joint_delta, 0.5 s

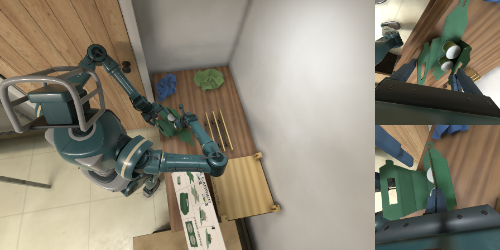R joints 87 65 -114 116 -91 37 -23, 411 -186 109, 18 49 -85, 94 -35 0, 1. L joints 101 5 -119 113 -114 46 7, 352 -84 131, 21 -33 -92, 88 -34 33, 100. Torso joints 427. Base. Camera -24 -460 1179, 37 18 -91, 51 -86 4

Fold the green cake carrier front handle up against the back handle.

R499500499498503501497499 L471543492400644343280500 B500500500
